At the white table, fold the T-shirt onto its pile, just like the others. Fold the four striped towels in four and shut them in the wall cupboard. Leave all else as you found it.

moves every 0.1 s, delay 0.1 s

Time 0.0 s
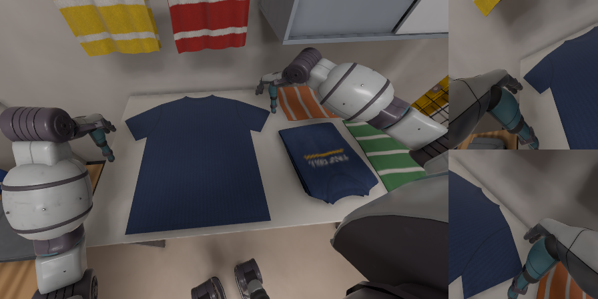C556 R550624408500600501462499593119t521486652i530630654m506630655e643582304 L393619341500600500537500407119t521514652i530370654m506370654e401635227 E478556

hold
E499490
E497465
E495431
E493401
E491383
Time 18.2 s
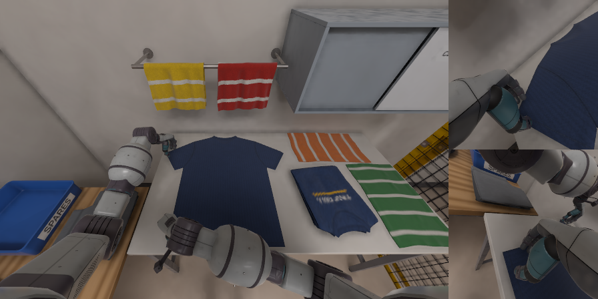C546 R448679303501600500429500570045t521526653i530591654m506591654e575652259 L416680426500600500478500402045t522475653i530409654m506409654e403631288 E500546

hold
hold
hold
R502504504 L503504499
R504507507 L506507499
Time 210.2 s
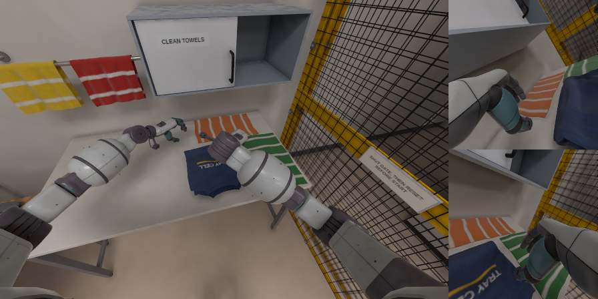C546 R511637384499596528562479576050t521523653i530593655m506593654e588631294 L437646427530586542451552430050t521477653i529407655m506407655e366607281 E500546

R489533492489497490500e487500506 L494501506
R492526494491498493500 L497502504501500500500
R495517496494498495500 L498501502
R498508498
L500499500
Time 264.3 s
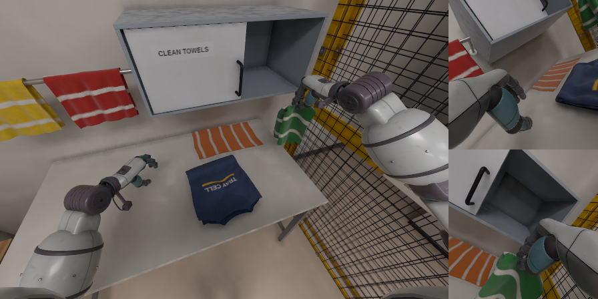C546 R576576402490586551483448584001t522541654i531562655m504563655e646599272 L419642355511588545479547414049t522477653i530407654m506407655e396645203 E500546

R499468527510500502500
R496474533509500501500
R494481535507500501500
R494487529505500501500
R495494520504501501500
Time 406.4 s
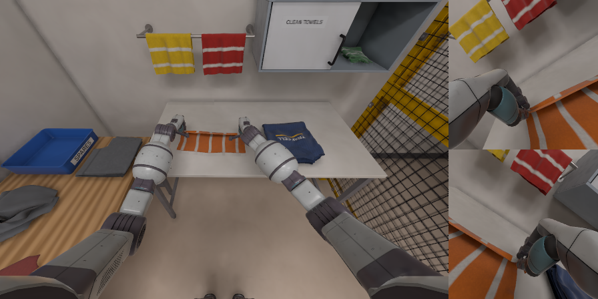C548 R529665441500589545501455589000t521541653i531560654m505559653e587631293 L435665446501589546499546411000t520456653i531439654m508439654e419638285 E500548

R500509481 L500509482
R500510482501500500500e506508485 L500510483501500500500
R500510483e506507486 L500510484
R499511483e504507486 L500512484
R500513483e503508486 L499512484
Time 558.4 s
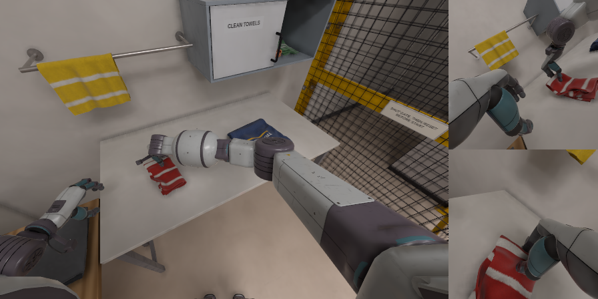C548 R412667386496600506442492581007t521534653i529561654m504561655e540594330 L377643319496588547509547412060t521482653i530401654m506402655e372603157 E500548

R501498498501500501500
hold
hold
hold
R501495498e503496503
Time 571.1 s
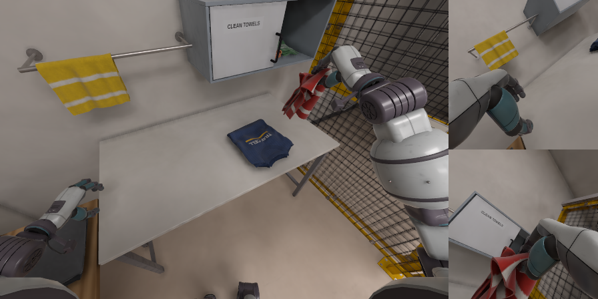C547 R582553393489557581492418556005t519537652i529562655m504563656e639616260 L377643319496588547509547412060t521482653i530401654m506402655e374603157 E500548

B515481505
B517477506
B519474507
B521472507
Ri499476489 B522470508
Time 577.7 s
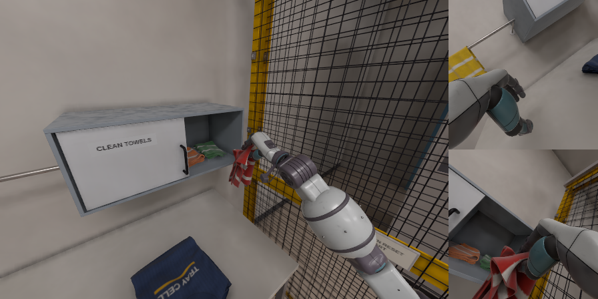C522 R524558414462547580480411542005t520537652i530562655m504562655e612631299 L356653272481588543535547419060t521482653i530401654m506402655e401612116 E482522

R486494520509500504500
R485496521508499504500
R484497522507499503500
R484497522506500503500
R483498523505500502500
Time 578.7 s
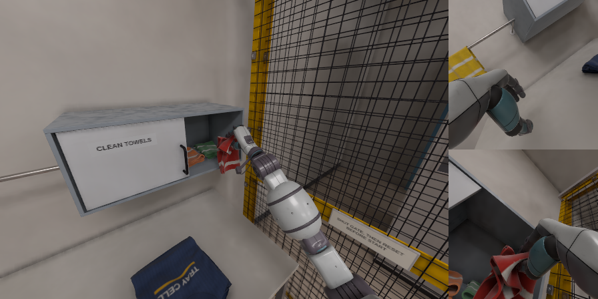C522 R506554439456525586488403523004t520538652i531562655m504562655e586634313 L356653272481588543535547419060t521482653i530401654m506402655e401612116 E482522

R483501524501499500500
R483499524
R484500524500499500500
R483501523500498500500
R485500522
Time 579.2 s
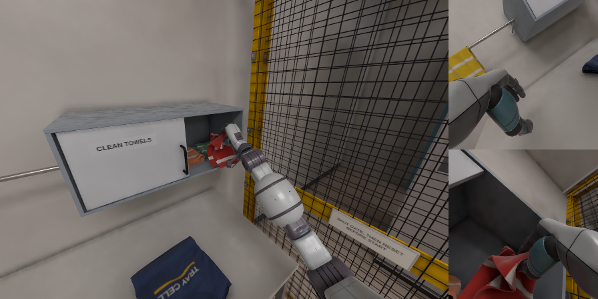C522 R497554452454525586488403522004t520538652i531562655m504562655e578628322 L356653272481588543535547419060t521482653i530401654m506402655e401612116 E482522

R489499516
R493500510
R497500504
hold
hold
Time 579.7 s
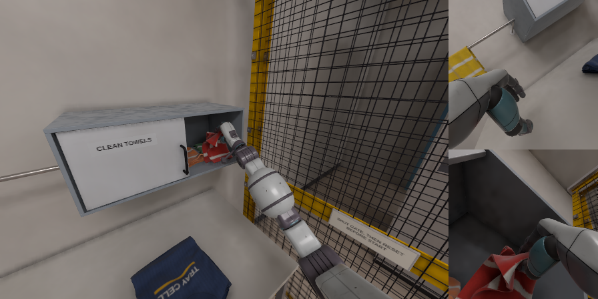C522 R492555459454525585488403521004t520538652i531562655m504562655e575625326 L356653272482588543535547419060t521482653i530401654m506402655e402612116 E482522

hold
hold
hold
R499499500
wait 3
R498500504
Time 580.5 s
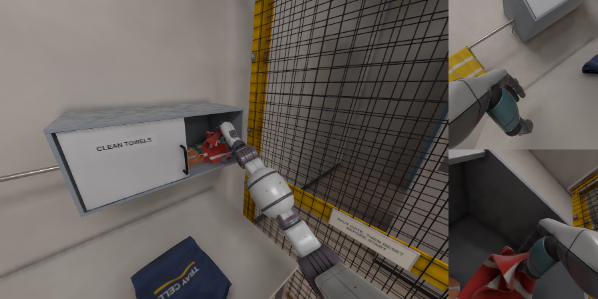C522 R492554459454525585488403521004t520538652i531562655m504562655e574625326 L356653272482588543535547419060t521482653i530401654m506402655e401612116 E482522

R495499508499500499500
R490499513498500498500
R487501518497501498500
R485501520496501498500
R485502520496501497500
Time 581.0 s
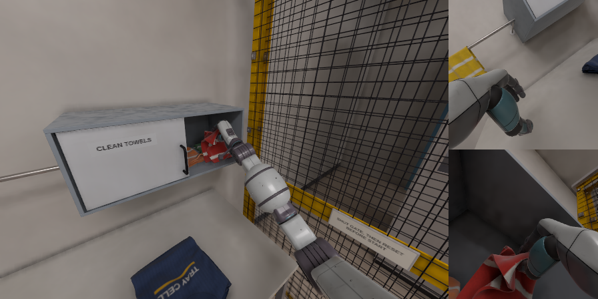C522 R487555465455529585486404525004t520538652i531562655m504562655e570619331 L356653272481588543535547419060t521482653i530401654m506402655e401612116 E482522

R486501520496501497500
R486502519496501497500
R487501518496502497500
R488503518495502497500
R488504517494501496500
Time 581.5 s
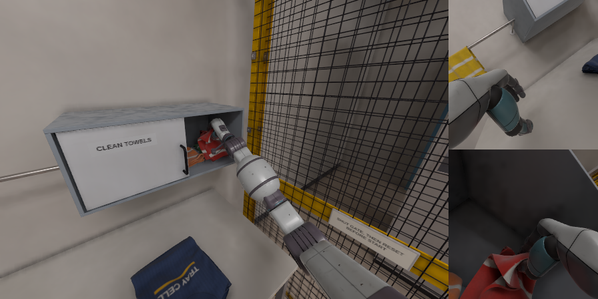C522 R480556476459538583482407533004t520538652i531562655m504562655e562611338 L356653272481588543535547419060t521482653i530401654m506402655e401612116 E482522

R488504517493501495500
R489506517492501495500
R489509516492501495500t504532489
R490509515492501495500
R490509514492501495500
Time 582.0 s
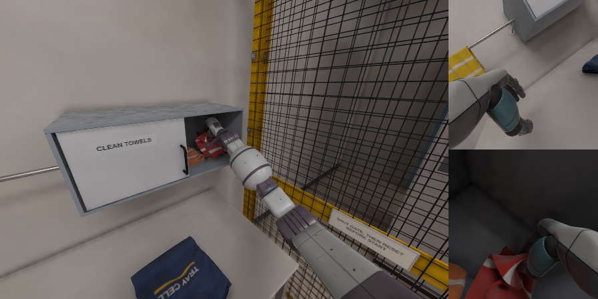C522 R473560485464552577475415545004t521537653i530562655m504562655e558599345 L356653272481588543535547419060t521482653i530401654m506402655e401612116 E482522

R491508513492501495500t504533488
R492509512492501495500
R493508511492501495500
R493509510492501495500
R493509509492501495500
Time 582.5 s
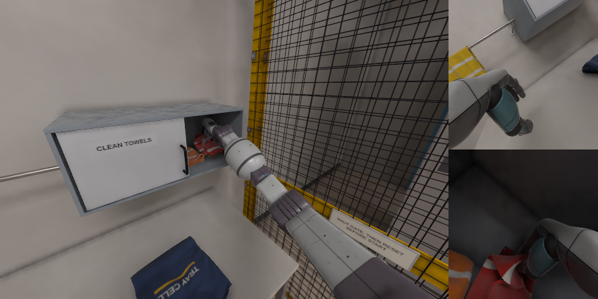C522 R469566491470566569468425558004t521537653i530561655m505561655e552588350 L356653272481588543535547419060t521482653i530401654m506402655e401612116 E482522

R494510508492501494500
R495509507492501495500
R495508506493500496500e491480505
R497507504495500497500
R500504502496500497500
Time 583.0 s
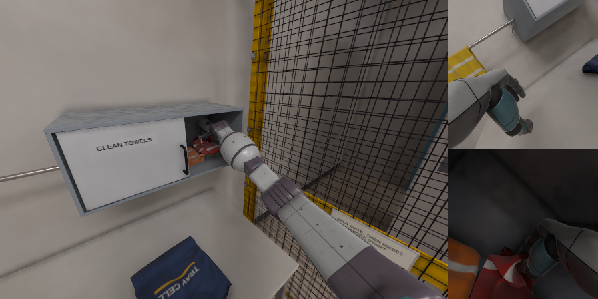C522 R466572495477577560463436567004t521536653i530561654m505561654e547578352 L356653272481588543535547419060t521482653i530401654m506402655e402612116 E482522

hold
hold
R500500500
hold
Rt504533489i498479490
R500501501t503523493i499490495m502499497
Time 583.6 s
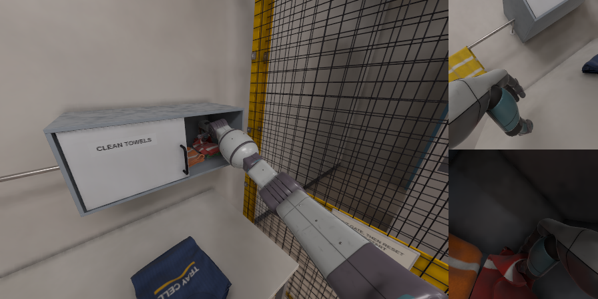C522 R466573495478578558462438569004t521536653i530561655m505561654e546577353 L356653272482588543535547419060t521482653i530401654m506402655e401612116 E482522

R499502502t501504499i500512501m500517501
R498502502501500501500t501491500i500524500m501523501
R497502503502500501500t501488501i499522500m501518500
R497502503t501487501i499520498m501515499
R497501503502500501500t500495500i500508499m500508499
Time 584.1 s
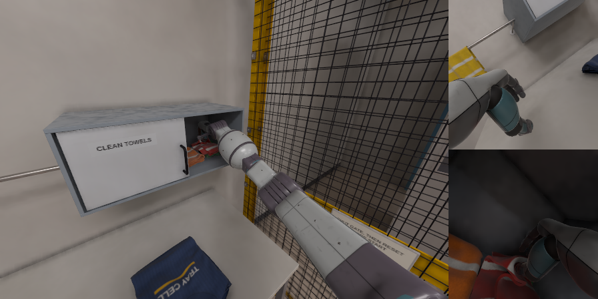C522 R465574497478577559462437568039t522527653i530588655m506586654e545577352 L356653272482588543535547419060t521482653i530401654m506402655e401612116 E482522

R498500503t500499500i500502500m500504500
R498502502502500501500
R498499502503500501500
R498500502503500502500i500499500
R498499503503500502500
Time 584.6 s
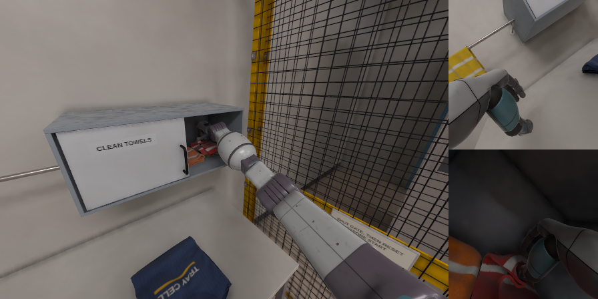C522 R464573498476574562464433565043t522526653i530590655m506590654e543578352 L356653272482588543535547419060t521482653i530401654m506402655e401612116 E482522

R498498502
R499497502502500501500
R499497502503500502500
R499499501
R500499500
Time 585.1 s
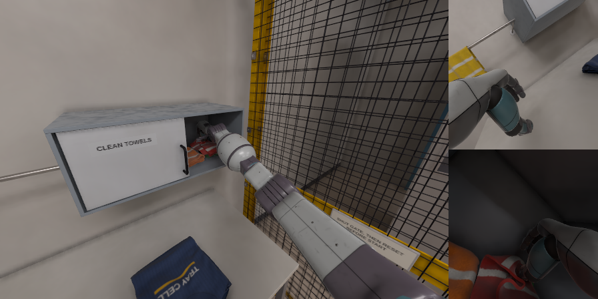C522 R463572499474571565466430562043t522526653i530589655m506590654e543579352 L356653272482588543535547419060t521482653i530401654m506402655e401612116 E482522

R500498500501500500500
hold
hold
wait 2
R499500500
R497500499501500501500
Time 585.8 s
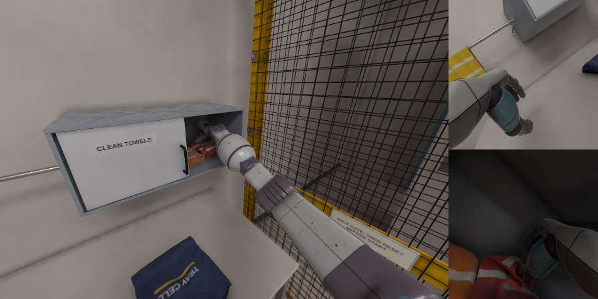C522 R463572499474571566466429562043t522526653i530589655m506590654e543579352 L356653272482588543535547419060t521482653i530401654m506402655e401612116 E482522

R495499497502500502500
R493500495503500502500
R491501495504499502500
R490502495504499503500
R490500495503499503500
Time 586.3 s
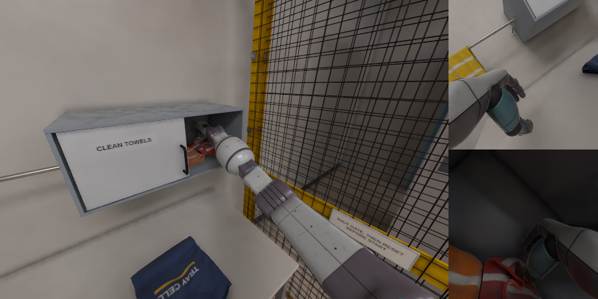C522 R460572497471566569468425558043t522526653i530589655m506590654e542584350 L356653272482588543535547419060t521482653i530401654m506402655e401612116 E482522

R490500494503500502500
R491500495503500502500
R491501495503499502500t500501500
R491500495503499502500
R492501495502499502500
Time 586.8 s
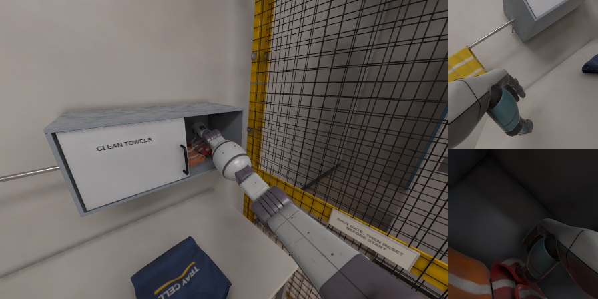C522 R454572495468561572470421553043t521527653i530589655m506590654e539589348 L356653272482588543535547419060t521482653i530401654m506402655e401612116 E482522

R493500496502500502500
R495499498
hold
hold
R501501500
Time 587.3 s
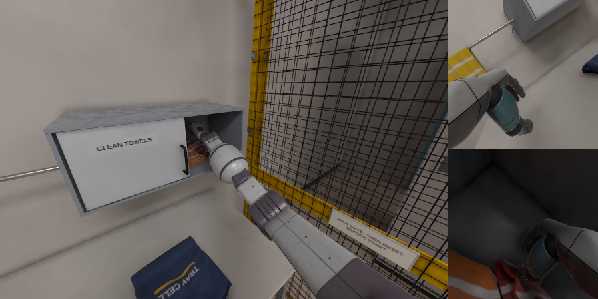C522 R452571493466559573472419552042t521527653i530589655m506590654e537591347 L356653272482588543535547419060t521482653i530401654m506402655e402612116 E482522

hold
hold
hold
hold
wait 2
R501493498
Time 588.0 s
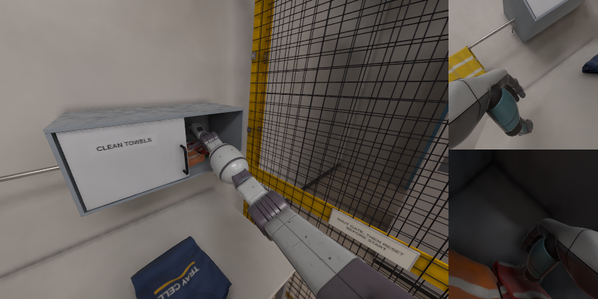C522 R452571493466559573472419552042t521527653i530589655m506590654e537591347 L356653272482588543535547419060t521482653i530401654m506402655e401612116 E482522

R503486496
R507479490
R512480484500499500500
R519484475
R524489468499499501500e537522493
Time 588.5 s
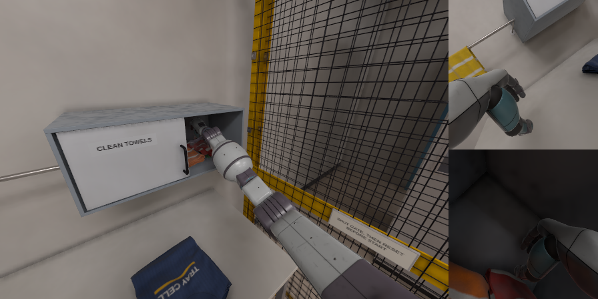C522 R457562486466559574471419551042t521527653i530589655m506590654e545594347 L356653272482588543535547419060t521482653i530401654m506402655e402612116 E482522

R527494463
R528495461
R527498461499498500500
R526500462498498500500
R525500462497498500500
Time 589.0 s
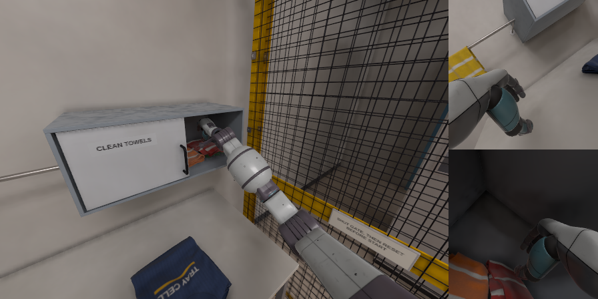C522 R472560465464559572471420552042t521527653i530589655m506590654e565607340 L356653272482588543535547419060t521482653i530401654m506402655e401612116 E482522

R524501462497497500500
R523501462497497500500
R522502461497497499500e538506486
R521502461497497499500e537504486
R520502461496498499500e534504486
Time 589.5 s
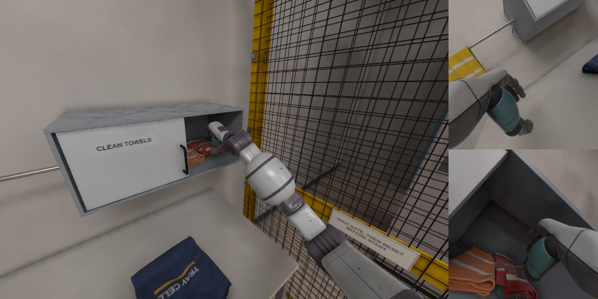C522 R485561442462563568468422554042t521527653i530589655m506590654e584613332 L356653272482588543535547419060t521482653i530401654m506402655e401612116 E482522

R518504461495498499500
R516504460495498498500
R514506459494498497500
R513509458493498496500
R510511457493498496500
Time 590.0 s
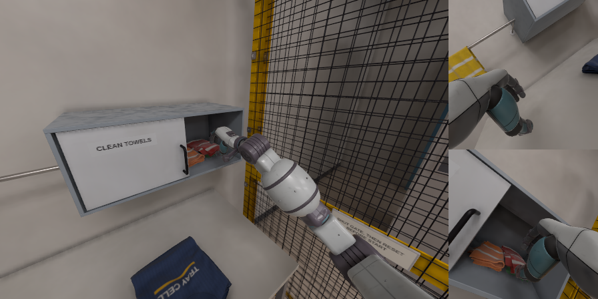C522 R492564421463570561463428559042t521527653i530589655m506590654e600615324 L356653272482588543535547419060t521482653i530401654m506402655e401612116 E482522

R507513456493498496500
R504515458493498496500
R501515460494498496500
R497516463493498496500
R494516465493498496500e507497497
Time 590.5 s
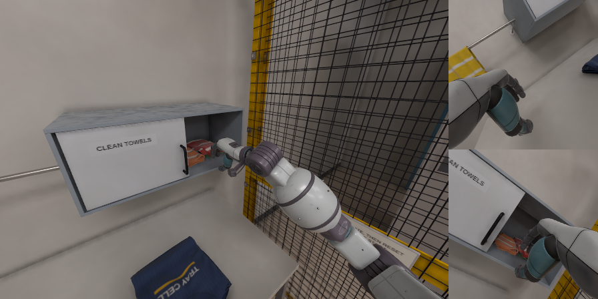C522 R494572399466578552457438565042t521527653i530589655m506590654e608616318 L356653272482588543535547419060t521482653i530401654m506402655e401612116 E482522

R491516466493498496500
R488517465493498495500
R483519465492498495500
R480520465493498495500
R478521467493498495500
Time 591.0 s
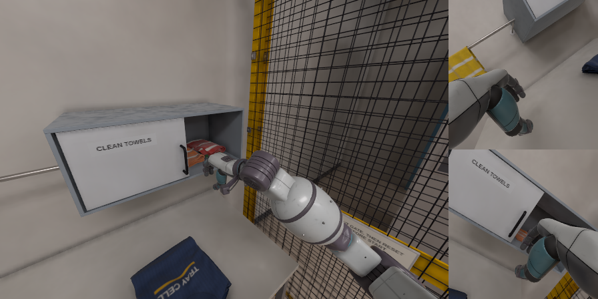C522 R486584377472587540449451571042t521527653i530589655m506590654e606618318 L356653272482588543535547419060t521482653i530401654m506402655e401612116 E482522

R478520470494498496500
R482515478495498497500
R488509486497499498500
R495504494
R499501498
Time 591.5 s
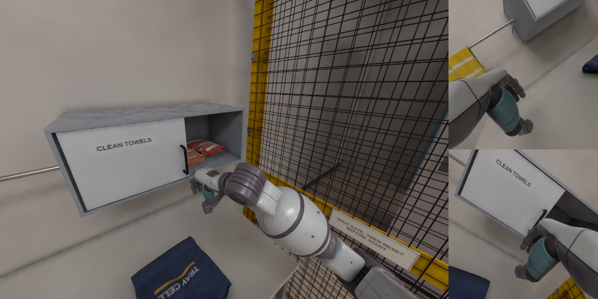C522 R479590369475590535446457573042t521527653i530589655m506590654e599622319 L356653272482588543535547419060t521482653i530401654m506402655e402612116 E482522

hold
hold
E502500
E515503
E540507
E573513
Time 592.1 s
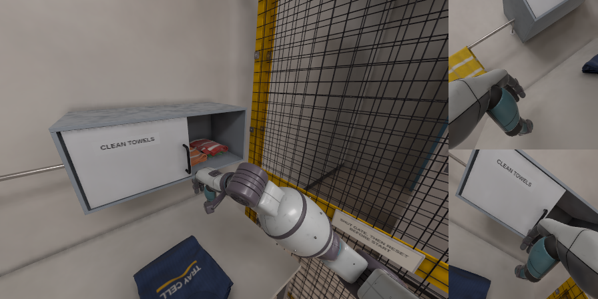C522 R487590370477590536450457576042t521527653i530589655m506590654e604621314 L359652280484588544531547417060t521482653i530401654m506402655e395612122 E485523

E605519
E630523
R500500500499500500500 E646526
E652527
E646526
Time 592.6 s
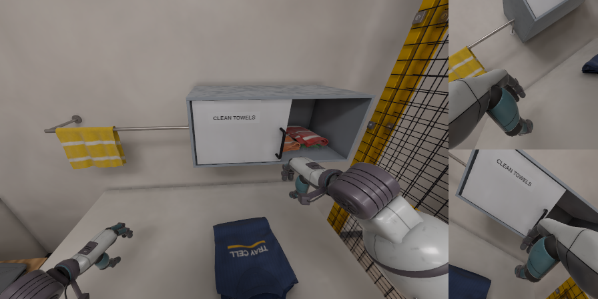C529 R579587347504591542508458590042t521527653i530589655m506590654e635618232 L423650357515588544472547416060t521482653i530401654m506402655e353609211 E524529

E629523
E603518
E569512
hold
hold
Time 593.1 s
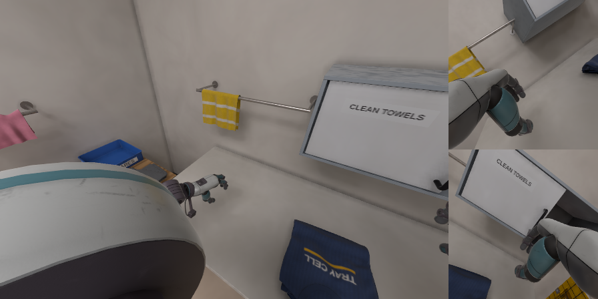C534 R628585292524591534553458574042t521527653i530589655m506590654e619616164 L499648379535588531434547441060t521482653i530401654m506402655e364607288 E554535

hold
hold
hold
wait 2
L505496499t500502500i500498500m500497500
L512492497500501500500
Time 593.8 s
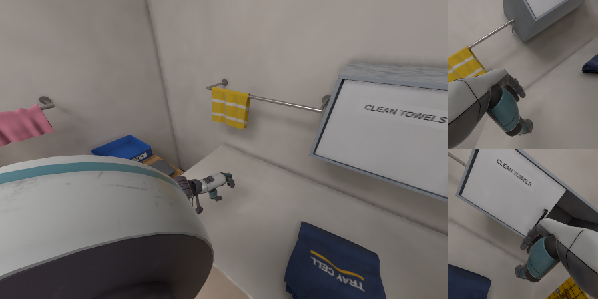C535 R630585290525591534554458573042t521527653i530589655m506590654e618616162 L502647379536588530433547442061t521483653i530401654m506401655e366608291 E555535

L523485494500502501500
L531480493499503502500
L536476492499503501500
L537475491499503501500
L537474490499503501500
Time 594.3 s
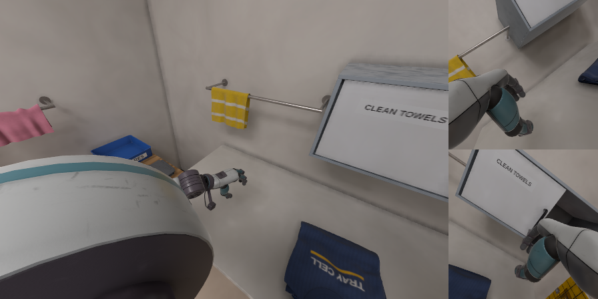C535 R630585290525591534554458573042t521527653i530589655m506590654e618616162 L518636375535589528429545445064t521484653i530400654m506399655e374613304 E555535

R500500500 L538474490499503501500
L538474490499503501500
L538474491499503501500
L538474491499504501500
L538474491499504501500
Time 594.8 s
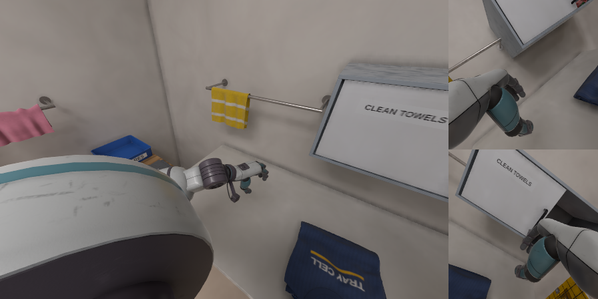C535 R630585290525591534554458573042t521527653i530589655m506590654e618616162 L539622370535591524425542449064t521484653i530400654m506399655e390617327 E555535

L537475491499503501500
L536475491499503501500e538492544
L534476491499503501500e535484544
L533477492499503501500e537487538
L533477492499503500500e547509522
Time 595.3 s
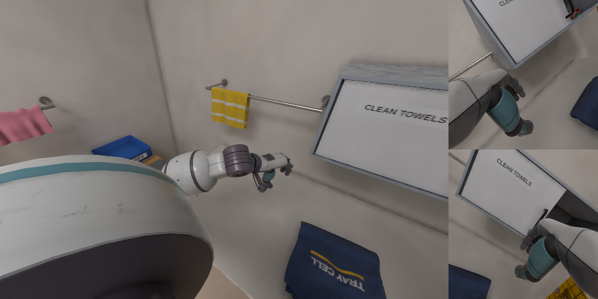C535 R630585291525591534554458573042t521527653i530589655m506590654e618616162 L558610365533592521422540452064t521484653i530400654m506399655e412612351 E555535

L535477491499503500500e557522512
L536476491499504501500e558516513
L536474491499504501500e555504517
L530480492
L520487495499502500500
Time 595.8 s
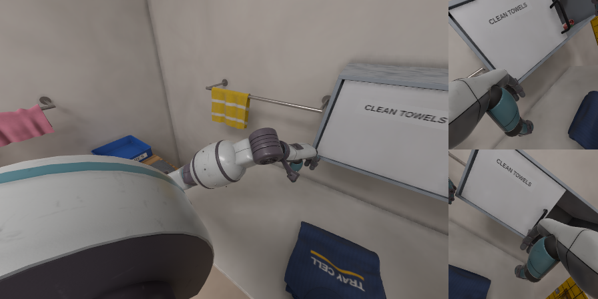C535 R630585290525591534554458573042t521527653i530589655m506590654e618616162 L576598360533593518418537456064t521484653i530400654m506399655e441618359 E555535

L511491497
hold
hold
hold
hold
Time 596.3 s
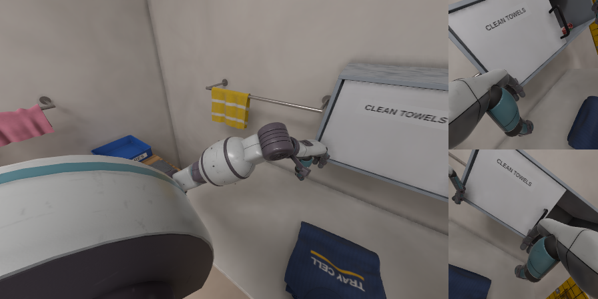C535 R630585290525591534554458573042t521527653i530589655m506590654e618616162 L579595359533593517418537457064t521484653i530400654m506399655e445618360 E555535

hold
B499502501
B498506503
B497509504
B496512505
B495515507
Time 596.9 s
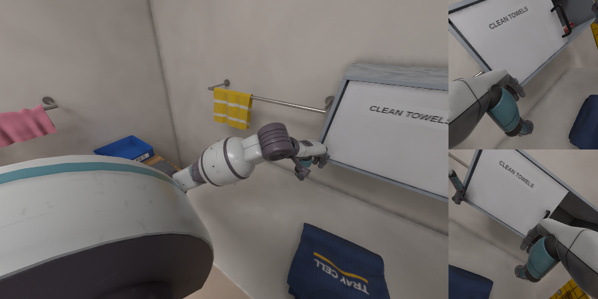C535 R630585290525591534554458573042t521527653i530589655m506590654e618616162 L579595359533593517418537457064t521484653i530400654m506399655e445618360 E555535

B494517508
B493520509
B493523510
B492525511
B491527512
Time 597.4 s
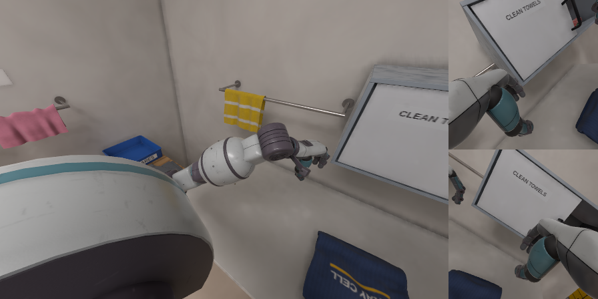C535 R630585290525591534554458573042t521527653i530589655m506590654e618616162 L579595359533593517418537457064t521484653i530400654m506399655e445618360 E555535

B489529513
B489531514
B488533515
B488535516
B488536517
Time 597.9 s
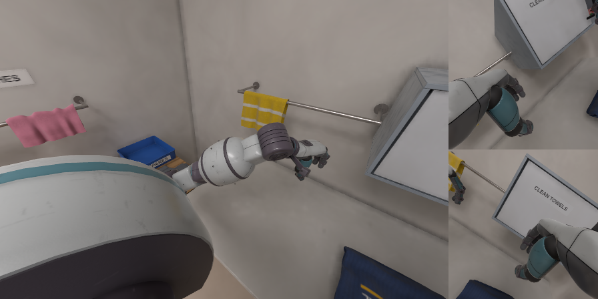C535 R630585291525591534554458573042t521527653i530589655m506590654e618616162 L579595359533593517418537457064t521484653i530400654m506399655e445618360 E555535

B487537517
B486538517
B486539517
B486539518
B486540518
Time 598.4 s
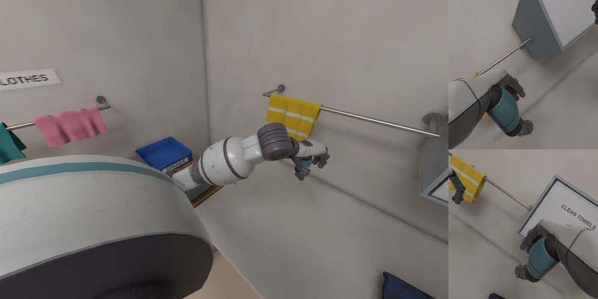C535 R630585290525591534554458573042t521527653i530589655m506590654e618616162 L579595359533593517418537457064t521484653i530400654m506399655e445618360 E555535

B486540518
B487539518
B487539518
B487538517
B487538517
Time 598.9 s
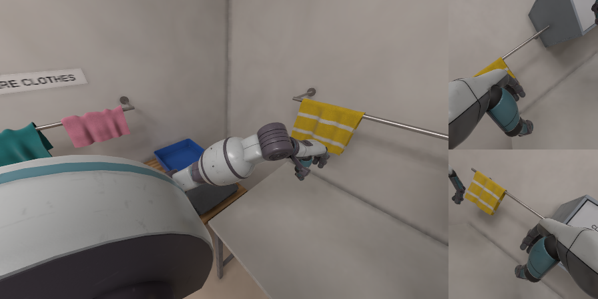C535 R630585290525591534554458573042t521527653i530589655m506590654e618616162 L579595359533593517418537457064t521484653i530400654m506399655e445618360 E555535

B487537517
B487535516
B488533515
B489532514
B490530514
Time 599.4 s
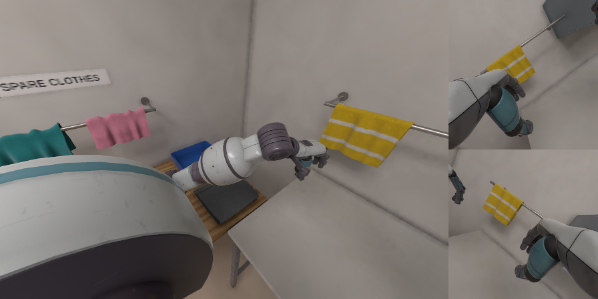C535 R630585290525591534554458573042t521527653i530589655m506590654e619616161 L579595359533593517418538457064t521484653i530400654m506399655e447618359 E555535

B490528513
B491526512
B492524510
B493521509
B494518508
